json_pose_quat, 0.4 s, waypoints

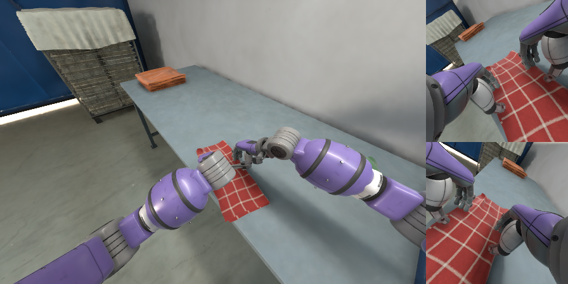R 519 -108 840, -4 11 -99, 88 48 2, 39, tips 15 20 124, 21 74 125, 4 74 125, -13 75 122. L 472 -5 840, 6 -10 -99, -94 -35 -2, 40, tips 15 -19 124, 21 -74 126, 4 -74 125, -13 -75 122. Base. Head 0 45. Camera 171 0 1305, 71 0 -71, 0 -100 0
{"right": {"position": [0.519, -0.108, 0.840], "rotation": [0.046, -0.510, -0.858, -0.038], "gripper": 0.039, "thumb": [0.015, 0.020, 0.124], "index": [0.021, 0.074, 0.125], "middle": [0.004, 0.074, 0.125], "ring": [-0.013, 0.075, 0.122]}, "left": {"position": [0.472, -0.005, 0.840], "rotation": [0.026, 0.820, -0.570, 0.054], "gripper": 0.040, "thumb": [0.015, -0.019, 0.124], "index": [0.021, -0.074, 0.126], "middle": [0.004, -0.074, 0.125], "ring": [-0.013, -0.075, 0.122]}, "base": [0.000, 0.000, 0.000], "head": [-0.001, 0.784]}

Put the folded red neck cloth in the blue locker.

{"right": {"position": [0.519, -0.107, 0.816], "rotation": [0.051, -0.520, -0.852, -0.041]}, "left": {"position": [0.477, -0.003, 0.818], "rotation": [0.030, 0.812, -0.580, 0.057], "gripper": 0.039, "thumb": [0.015, -0.020, 0.125]}}
